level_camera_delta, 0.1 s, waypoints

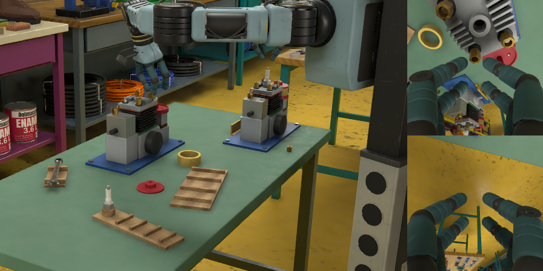R 233 428 2150, 7 96 29, -97 0 23, 19, tips 19 -18 131, 19 17 131, -19 17 131, -19 -17 131. L -118 453 1761, 23 96 16, -55 -1 83, 18, tips 19 17 131, 19 -17 131, -19 -17 131, -19 17 131. Base. Camera 648, 1 32 95, 100 -3 0

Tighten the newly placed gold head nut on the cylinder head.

R500500500500499500499t500500500i500499500m500500500r500501500 L487500508501400499501t500499500i500500500m500500500r500500500 B500500500
